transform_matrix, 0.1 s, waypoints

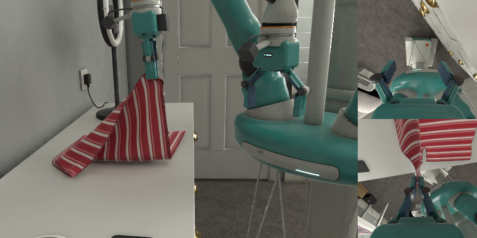R 474 -200 1033, -4 5 -100, -80 -60 0, 4. L 394 71 971, 0 0 -100, 0 -100 0, 96. Camera 951 409 1127, -65 -71 -26, -73 68 -1
right matrix: 0.596 -0.802 -0.037 0.474 -0.801 -0.597 0.050 -0.200 -0.062 0.000 -0.998 1.033; gripper: 0.004
left matrix: 1.000 -0.001 -0.003 0.394 -0.001 -1.000 -0.001 0.071 -0.003 0.001 -1.000 0.971; gripper: 0.096

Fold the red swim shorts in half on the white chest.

right matrix: 0.448 -0.893 -0.048 0.415 -0.888 -0.451 0.094 -0.243 -0.106 0.000 -0.994 1.045; gripper: 0.000
left matrix: 1.000 -0.001 -0.001 0.393 -0.001 -1.000 -0.001 0.071 -0.001 0.001 -1.000 0.972
